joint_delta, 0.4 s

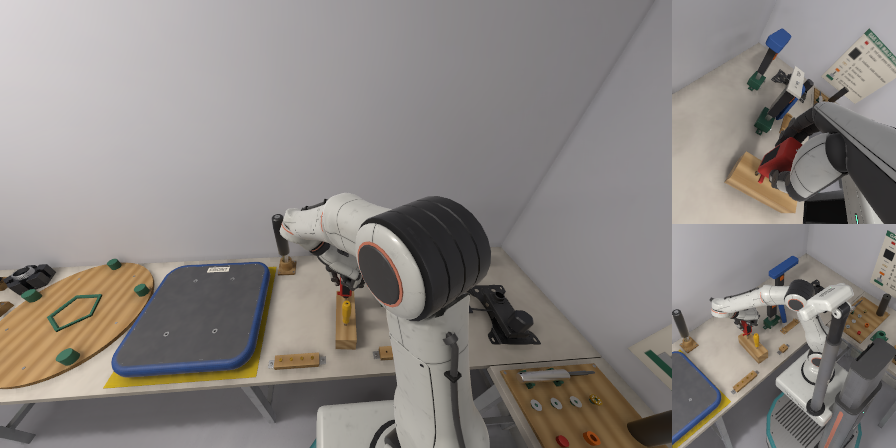R joints -26 16 110 -59 93 107, 506 84 937, -1 0 -100, -9 -100 0, 35, tips 21 39 176, 34 96 178, 9 96 178, -14 57 88, -30 56 79. Torso joints 486. Base. Camera 28 152 1565, 78 -5 -62, -7 -100 0

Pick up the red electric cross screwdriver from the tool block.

R513450450455608390485t504541485i497477493m499478491r500501495l500501496 B500500500
